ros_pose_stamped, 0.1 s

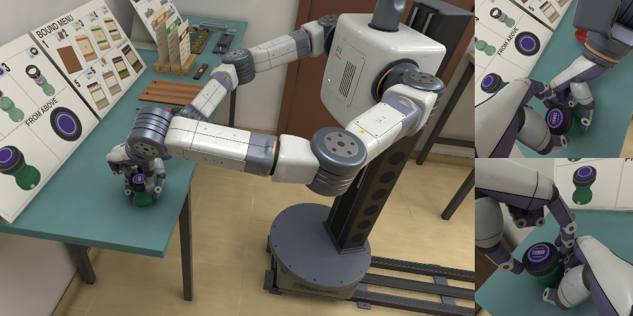R 711 205 13, 14 73 -67, 98 -19 -1, 24, tips 15 20 124, 17 73 126, 6 45 63, -10 43 56, -22 42 51. L 713 210 71, 0 0 -100, -55 84 0, 54, tips 15 -11 124, 24 -80 125, 6 -80 126, -10 -42 57, -22 -42 51. Base. Camera 649 791 599, -21 -75 -63, -97 22 7
right_pose: {position: {x: 0.7112, y: 0.2055, z: 0.0134}, orientation: {x: -0.707, y: -0.579, z: -0.311, w: 0.259}}
right_gripper: {position: 0.0240}
right_thumb: {thumb_x: 0.0146, thumb_y: 0.0200, thumb_z: 0.1239}
right_index: {index_x: 0.0173, index_y: 0.0733, index_z: 0.1258}
right_middle: {middle_x: 0.0064, middle_y: 0.0446, middle_z: 0.0625}
right_ring: {ring_x: -0.0099, ring_y: 0.0431, ring_z: 0.0561}
right_little: {little_x: -0.0219, little_y: 0.0419, little_z: 0.0511}
left_pose: {position: {x: 0.7135, y: 0.2096, z: 0.0709}, orientation: {x: -0.287, y: 0.958, z: 0.001, w: 0.001}}
left_gripper: {position: 0.0540}
left_thumb: {thumb_x: 0.0147, thumb_y: -0.0108, thumb_z: 0.1242}
left_index: {index_x: 0.0242, index_y: -0.0796, index_z: 0.1253}
left_middle: {middle_x: 0.0061, middle_y: -0.0800, middle_z: 0.1255}
left_ring: {ring_x: -0.0104, ring_y: -0.0418, ring_z: 0.0566}
left_little: {little_x: -0.0220, little_y: -0.0415, little_z: 0.0514}
base: {forward: 0.0000, left: 0.0000, turn_left: 0.000}

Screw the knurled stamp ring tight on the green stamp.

right_pose: {position: {x: 0.7108, y: 0.2062, z: 0.0123}, orientation: {x: -0.707, y: -0.581, z: -0.312, w: 0.258}}
right_gripper: {position: 0.0087}
right_thumb: {thumb_x: 0.0156, thumb_y: 0.0560, thumb_z: 0.1110}
right_index: {index_x: 0.0203, index_y: 0.0355, index_z: 0.1110}
right_middle: {middle_x: 0.0064, middle_y: 0.0446, middle_z: 0.0624}
right_ring: {ring_x: -0.0101, ring_y: 0.0425, ring_z: 0.0557}
right_little: {little_x: -0.0212, little_y: 0.0412, little_z: 0.0512}
left_pose: {position: {x: 0.7142, y: 0.2103, z: 0.0708}, orientation: {x: -0.456, y: 0.890, z: 0.001, w: 0.001}}
left_gripper: {position: 0.0619}
left_thumb: {thumb_x: 0.0148, thumb_y: -0.0079, thumb_z: 0.1242}
left_index: {index_x: 0.0243, index_y: -0.0847, index_z: 0.1253}
left_middle: {middle_x: 0.0060, middle_y: -0.0851, middle_z: 0.1256}
left_ring: {ring_x: -0.0104, ring_y: -0.0411, ring_z: 0.0604}
left_little: {little_x: -0.0210, little_y: -0.0395, little_z: 0.0564}
